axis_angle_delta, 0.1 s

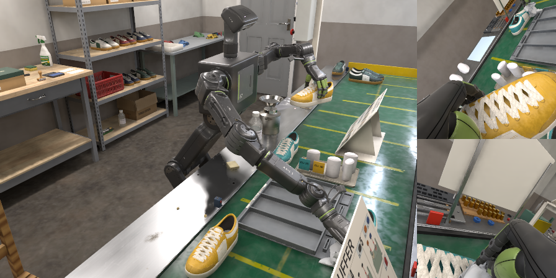R 709 -457 70, 44 -4 -90, 76 -52 39, 0, tips 5 44 123, 21 44 123, 2 57 129, -13 47 122, -28 49 109. L 331 299 310, 1 0 -100, -87 50 0, 74, tips 15 0 124, 21 -89 125, 4 -89 126, -12 -89 122, -27 -89 109. Base. Camera 731 -1353 837, -47 77 -43, 86 52 -1

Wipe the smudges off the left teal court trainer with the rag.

right position: 0.0 0.1 -0.2; rotation: 0.52 0.41 0.75 0.1; thumb: 1.2 2.2 -0.9; index: -0.1 -0.8 -0.4; middle: 0.3 -1.6 -0.8; ring: 0.0 0.0 0.0; little: 0.0 0.0 0.0
left position: 0.0 0.0 0.1; rotation: -0.45 0.89 -0.06 0.1; gripper: 5.9; thumb: 0.1 -4.8 -0.8; index: 0.0 2.5 -0.2; middle: 0.1 1.3 -0.2; ring: 0.0 0.6 0.0; little: 0.0 0.1 0.0
base: 0.0 0.0 0.0
